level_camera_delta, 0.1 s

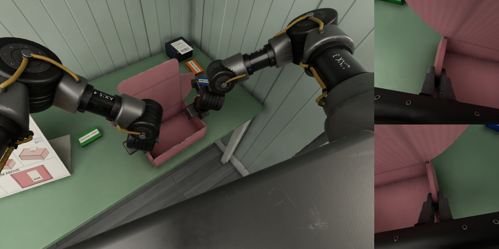R 19 624 451, -27 89 37, 81 0 58, 9. L -180 624 309, -27 89 37, 81 0 58, 9. Base. Head -20 58. Camera 686, 0 85 53, 100 0 0

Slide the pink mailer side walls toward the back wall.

R500500500500500500497 L500500500500500500497 B504500501 E501500
